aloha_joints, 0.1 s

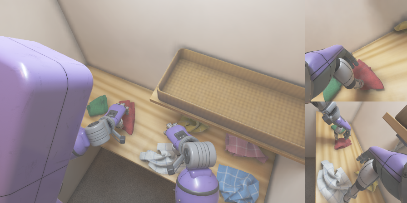R joints 23 20 -6 128 44 -97 -21, 380 -131 963, 0 0 -100, 65 76 0, 96, tips 15 -12 123, 21 106 124, 4 107 125, -13 107 122. L joints 24 29 -43 118 -15 -78 62, 427 122 867, 19 3 -98, -96 -19 -19, 43, tips 15 -18 125, 21 -76 125, 4 -76 125, -13 -77 122. Torso joints 504. Base. Camera 132 -212 1748, 42 26 -87, 44 -90 -5
[0.414, 0.500, -0.753, 2.065, -0.258, -1.370, 1.075, 0.45, 0.015, -0.018, 0.125, 0.021, -0.076, 0.125, 0.004, -0.076, 0.125, -0.013, -0.077, 0.122, 0.404, 0.349, -0.102, 2.235, 0.767, -1.688, -0.360, 1.00, 0.015, -0.012, 0.123, 0.021, 0.106, 0.124, 0.004, 0.107, 0.125, -0.013, 0.107, 0.122, 0.504, 0.000, 0.000, 0.000]

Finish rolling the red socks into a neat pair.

[0.498, 0.471, -0.696, 2.021, -0.084, -1.461, 1.003, 0.47, 0.015, -0.017, 0.125, 0.021, -0.077, 0.125, 0.004, -0.077, 0.125, -0.013, -0.078, 0.122, 0.403, 0.349, -0.102, 2.235, 0.767, -1.688, -0.360, 1.00, 0.015, -0.012, 0.123, 0.021, 0.106, 0.124, 0.004, 0.106, 0.125, -0.013, 0.107, 0.122, 0.504, 0.000, 0.000, 0.000]
